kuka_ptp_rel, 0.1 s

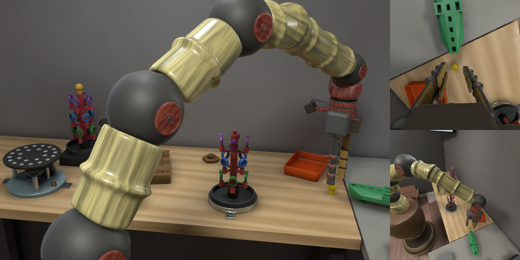R joints 55 32 21 64 0 63 75, 438 -590 61, 0 0 -100, -76 64 0, 40. Torso joints 124. Base. Camera -527 -82 606, 91 -14 -38, -15 -99 0

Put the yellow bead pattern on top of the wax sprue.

PTP_REL {A1 0.00, A2 0.27, A3 0.37, A4 0.16, A5 0.00, A6 -0.80, A7 0.00}
